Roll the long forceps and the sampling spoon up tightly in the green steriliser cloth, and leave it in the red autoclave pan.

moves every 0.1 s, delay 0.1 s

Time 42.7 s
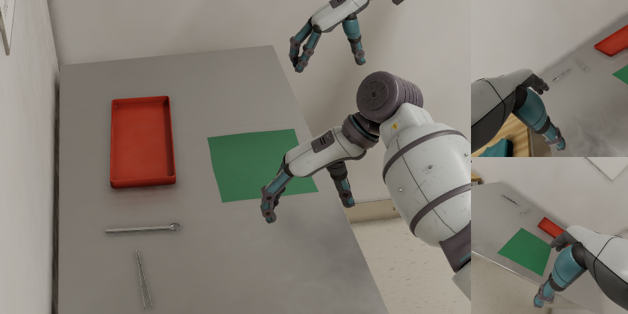C537 R552723632501600500401501485119t521486652i530630654m506630655e652691722 L532724511500600500599500515119t521514652i530370654m506370654e607706417

hold
B505500500
B518500500
B535500500
B549500500
B555500500
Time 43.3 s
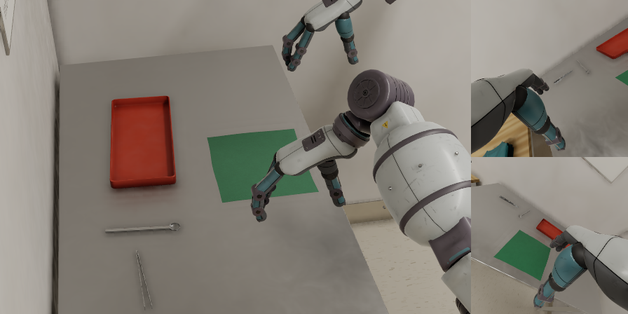C537 R545722631500600500401500485119t521486652i530630654m506630655e646691721 L525723510500600500599501515119t521514652i530370654m506370654e601706416

B551500500
B540500500
B522500500
hold
hold
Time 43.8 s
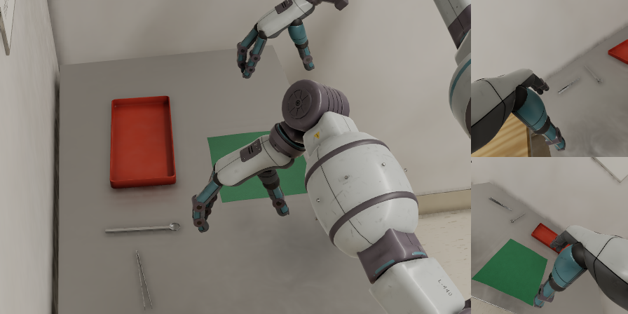C537 R523723627502600500401502485119t521486652i530630654m506630655e624691718 L502725507501600500599499515119t521514652i530370654m506370654e578706412

hold
hold
hold
hold
hold
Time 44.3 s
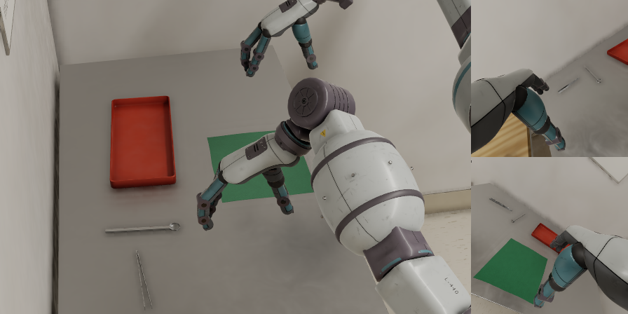C537 R524723627501600500401501485119t521486652i530630654m506630655e624691718 L504724507501600500599499515119t521514652i530370654m506370654e579706412

hold
hold
hold
hold
Li499500500m500510500
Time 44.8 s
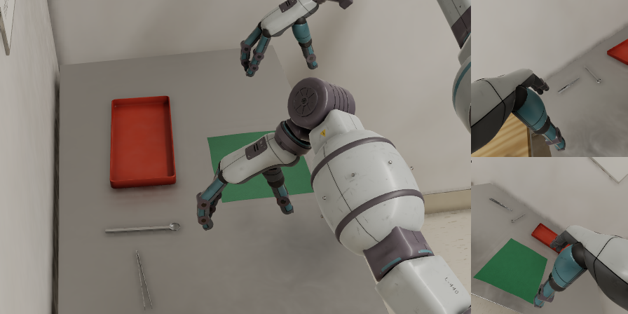C537 R525723628501600500401501485119t521486652i530630654m506630655e624691718 L504724507500600500599500515119t521514652i530370654m506370654e579706412

Li496500500m500537493
Li493500499m501564468
Li493500499m502561450
Lm503535449
Lm502512469
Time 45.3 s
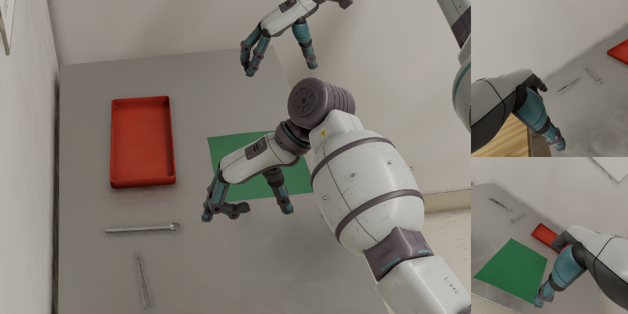C537 R525723628501600500401501485119t521486652i530630654m506630655e624691718 L504724507500600500599500515088t521514652i523371653m507440614e579706412

hold
Lm500501496
hold
Ri498500500m500490500
Ri496500500m500463493
Ri493500499m501436468
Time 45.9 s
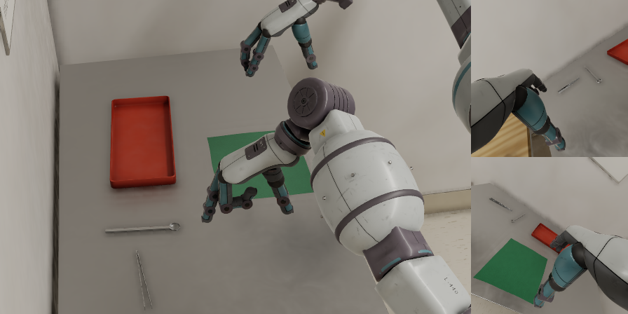C537 R525723628501600500401501485119t521486652i530630654m506628655e624691718 L504724507500600500599500515085t522514652i522371653m508446593e579706412

Ri494500499m502439450
Rm503464449
hold
Rm501498488
Rm500500496
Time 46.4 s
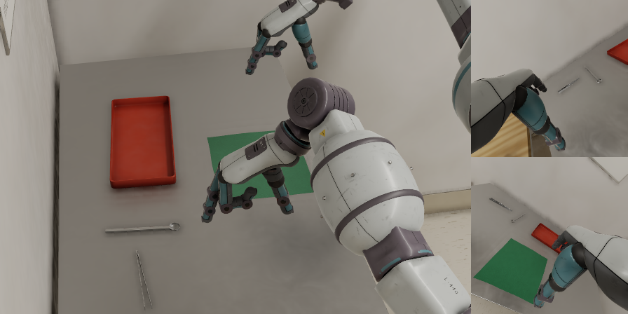C537 R525723628501600500401501485085t521486652i522629653m508555597e624691718 L504724507500600500599500515085t522514652i522371653m508446593e579706412

R499501501500499500500t500502500i499491502m500500498 L499501501500499500500t500498500i500509502
R492506507500495500500t500505501i499488502 L492506508500493500500t500495501i500512502
R484512514500489500500t500508501i500486501 L483514516500486500500t500492501i500514501
R473520524500482500500t500509501i500488500 L473522526500479500500t500491501i500511500e468495536
R467524529500478500500t500510500i500489500e493531504 L468527532500474500500t500490500i500510500e467482543
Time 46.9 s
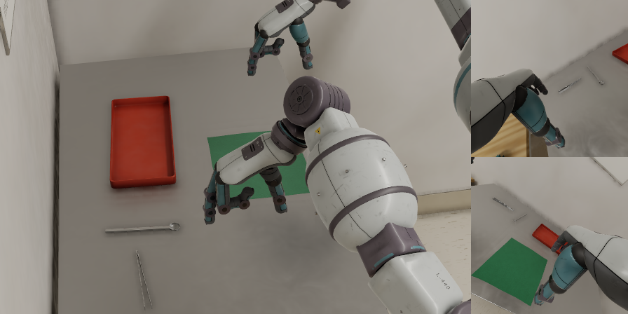C537 R521725631501600500403501475071t522493653i522615654m508554593e622701719 L500727511500600501596499528071t522507653i522385654m508446593e572706420

R464527532500476500500t500511500i500490498e490531502 L466528534499471500500t500489500i500510499e468466550
R465525531500475501500t500511500i501490493 L466527533499470500500t500489500i500511493e471458556
R465527531500474500500t500511500i502490487 L466527532499470501500t499489500i501511487e473457563
R464525531500475501500t500510497i502491484e491461492 L465528533500470501500t500490497i502509484e473471566
R465524529500476501500t501510490i502491488e485454488 L465527531500471501500t501490490i503508488e473491566
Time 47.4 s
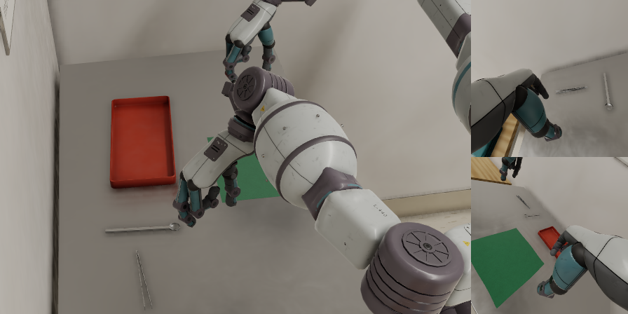C537 R505737645501600500420501440048t522508653i523598647m508554593e618705719 L485740526501600500575499567048t522492653i522402647m508446593e559692442

R467523527500478501500t502511483i502491494e479459485 L466527530500472501500t502489483i502509494
R471520523500481501500t502509483i502490498 L466528531499472501500t502491483i502510498
R477516519500485501500t501509490i501495500 L466529532499472501500t501491489i501506499
R487510512500490501500t500509496i500495500 L466529533499472501500t500491496i500505500
R495504505t500509499 L467527532500472501500t500491499
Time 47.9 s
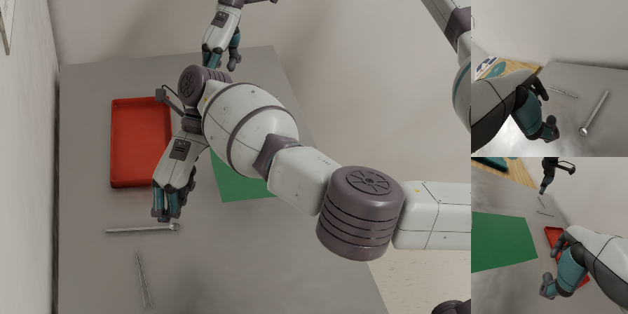C537 R489749658500600500448500415023t524526634i526584635m508554593e606689712 L466756543501600500529499596023t524474634i526416635m508446593e544698483

Rt500507499i500498500 L471528529500475501500t500493500i500502500
Rt500502500 L476531524500479501500t500498500
Rt500501500 L484532516499485501500t500499500
Rt500497500i500499500 L492530507t500503500i500501500e500519526
R500500500t501501499i501496499m500500499 L497521501t501499499i501504499m500500498e500510505
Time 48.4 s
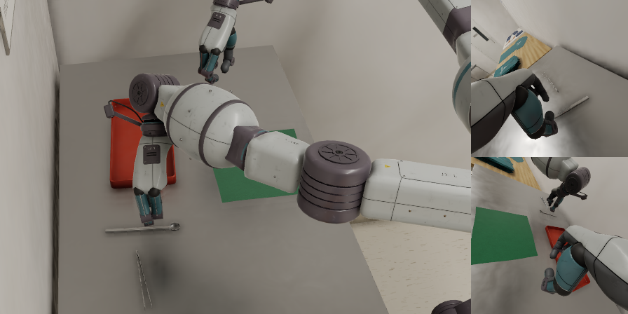C537 R488749659500600500449500414014t524533634i526582635m508554593e606689712 L455769554501600500494500600014t524467633i526418635m508446593e542711511

Rt500501500i500500499m501500500 L500510499t500499500i500500499m500499500e500503497
Rt500503499i500499499m500500499 L500502499t500498499i500501499m500499500
Rt500501500i500502500m500500501 Lt500499500i500498500m500500501
Ri500501501 Li500499501
hold
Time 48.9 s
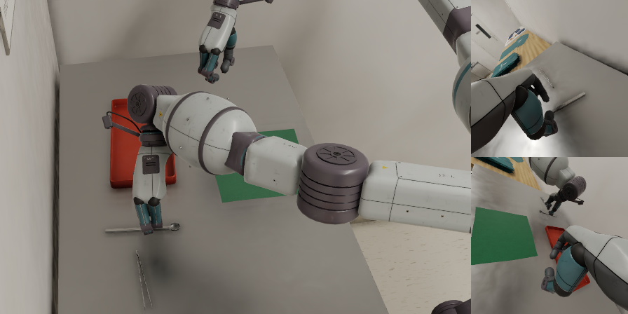C537 R488749659500600500449500414012t524535633i526581634m509554593e606689712 L454774555500600500492500600013t524466633i526419634m508445592e542713513

hold
L501505499
L502512499
L502515499
L501510500
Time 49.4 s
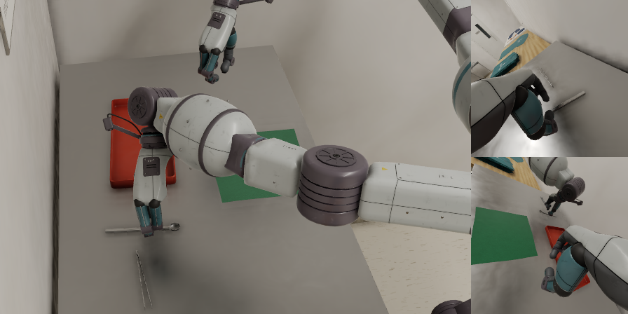C537 R488749659500600500449500414013t524535633i526582635m509554593e606689712 L454777554500600500492500600013t524466633i526419635m508446593e541715512

L500505500
L500503500
L500504500
L500504500
L500504500
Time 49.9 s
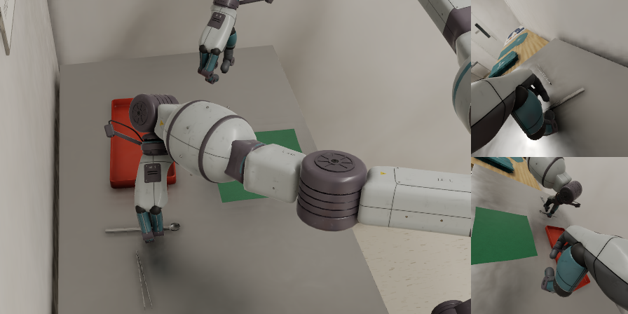C537 R488749659500600500449500414013t524535633i526582635m509554593e606689712 L454780554500600500492500600013t524466633i526419635m508446593e541717512

L500504500500499500500
L500505500
hold
L500503501i499499501
hold
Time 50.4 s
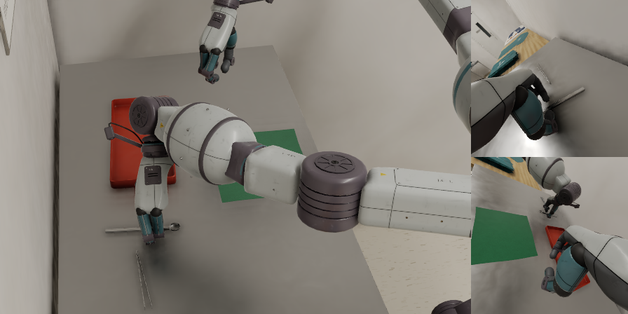C537 R489749659499600500449500414013t524535633i526582635m509554593e606689712 L454781554500600500491500600013t524465633i526419634m508446593e541717512

L500504501t500496500i500502501
Lt500495500i500504501
hold
Li500503501
Li500503501
Lt500499500i500503501
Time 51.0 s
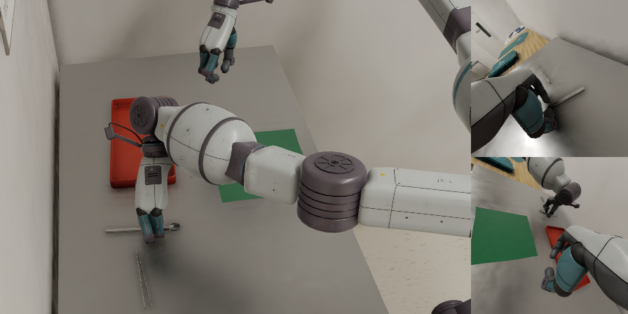C537 R489749659499600500449500414013t524535633i526582635m509554593e606689712 L454781554500600500491500600005t524461633i527424634m508446593e541717512

Lt500498500i500503501
Lt500497500i500503501
Lt500496500i500503501
Li500503501
L500504501t500496500i500503501
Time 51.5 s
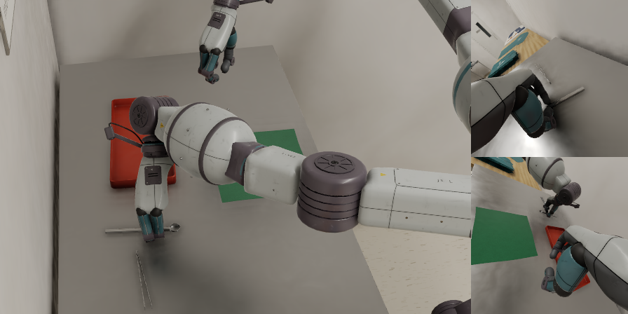C537 R489749659499600500449500414013t524535633i526582635m509554593e606689712 L454781554500600500491500600000t524457633i527428634m508446593e541717512

Li500503501
Lt500501500i500499501
Lt500499499i500501500m500500499
Lt501497498i501502499m500500496
Lt501496498i501503499
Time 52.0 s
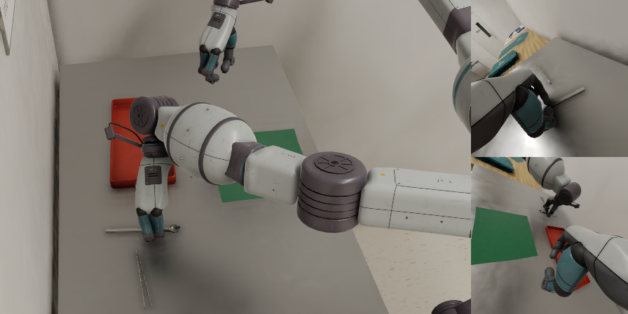C537 R489749659499600500449500414013t524535633i526582635m509554593e606689712 L455781554500600500491500600000t524456633i527430634m508446592e541717512

Lm500500496
Lt500496499i500504499m500500496
Lm500500496
Lm500500496
Lm500500496
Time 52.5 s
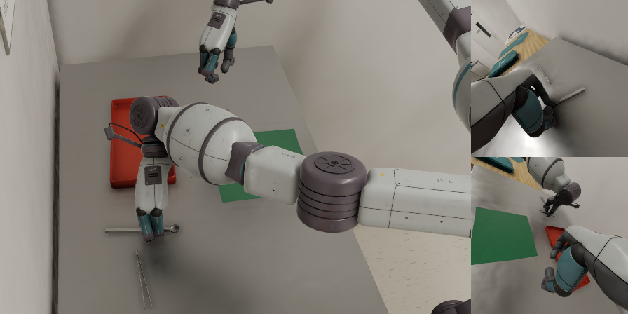C537 R489749659499600500449500414013t524535633i526582635m509554593e606689712 L454781554500600500491500600000t524455632i527430634m509445585e541717512

L500499500m500500496
L500493500m500500496
L500486500
L500474500t501496498i501505498m500499498
L502467501500502500500
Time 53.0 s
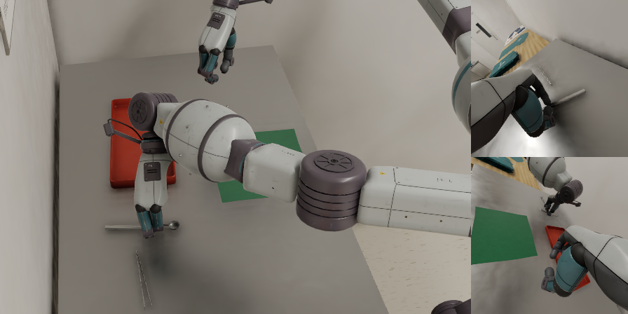C537 R488749659500600500449500414013t524535633i526582635m509554593e606689712 L454778554500600500491500600000t524455632i527430635m509445580e541716511

L509467508500507500500
L518475516500513500500e501479481
L526487524500519500500e500482478
L530495528500522500500e501485478
L533501530500524499500
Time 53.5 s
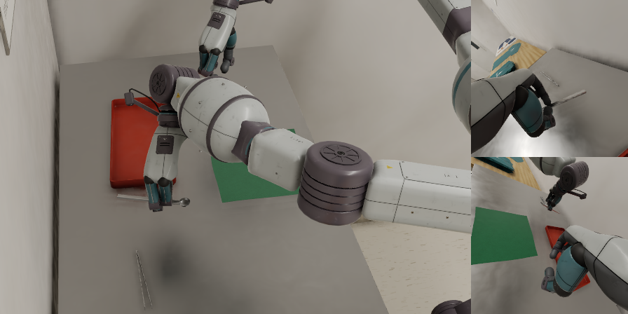C537 R488749659500600500449500414013t524535633i526582635m509554593e606689712 L462766561499600500512500599000t524455632i528431635m509444579e542707505

L533500531501524499500
L533502530501524499500
L533501531501524499500e501491491
L533500530500524499500
L533499531500524499500
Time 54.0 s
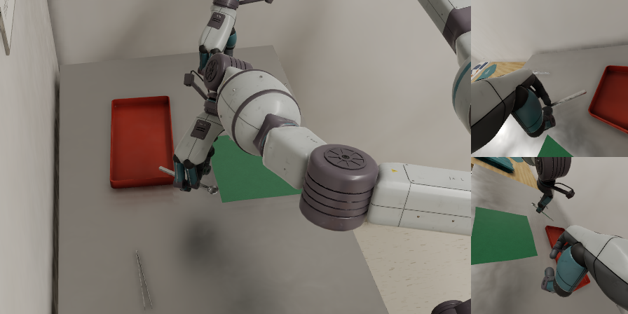C537 R488749659500600500449500414013t524535633i526582635m509554593e606689712 L479766577500600500552500586000t524455632i528431635m509444579e542703497

L533500531500524500500
L532501531501524500500e501494498
L533501530501524499500e501494498
L533500530501524499500e501495498
L533500530500524499500e501496499
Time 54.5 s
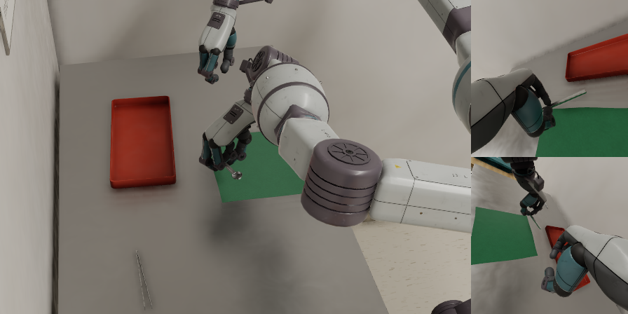C537 R488749659500600500449500414013t524535633i526582635m509554593e606689712 L495766592500600500582500557000t524455632i528431635m509444579e543699496

Re500502500 L531502529500523500500e500502501
Re500500500 L527508526501521500500e497519500
L522516521501517499500e495528500
Re499500500 L512526511
L504529504e496531500
